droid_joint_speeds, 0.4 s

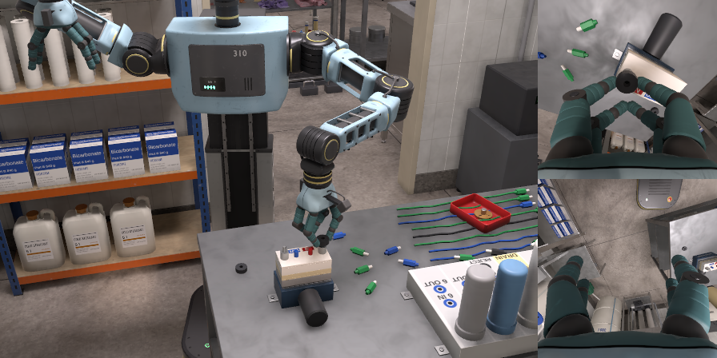R joints 167 58 -130 96 -51 115 123, 362 -330 490, 0 0 -100, 0 100 0, 112, tips 19 -66 131, 19 66 131, -19 66 131, -19 -66 131. L joints 78 43 -80 86 -99 91 -7, 534 223 148, 0 1 -100, 66 -76 0, 20, tips 18 17 130, 19 -19 131, -19 -5 127, -19 6 127. Torso joints 771. Base. Camera 1599 171 908, -86 -4 -50, -3 100 -2

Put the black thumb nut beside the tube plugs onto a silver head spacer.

[0.00, 0.00, 0.00, 0.00, 0.00, 0.00, 0.00, 0.00, 0.000, 0.000, 0.000, 0.000, 0.000, 0.000, 0.000, 0.000, 0.000, 0.000, 0.000, 0.000, 0.03, 0.09, -0.04, 0.01, 0.05, -0.02, -2.22, 0.95, 0.000, 0.000, 0.000, 0.000, 0.000, 0.000, 0.000, 0.000, 0.000, 0.000, 0.000, 0.000, 0.000, 0.000, 0.000, 0.000]
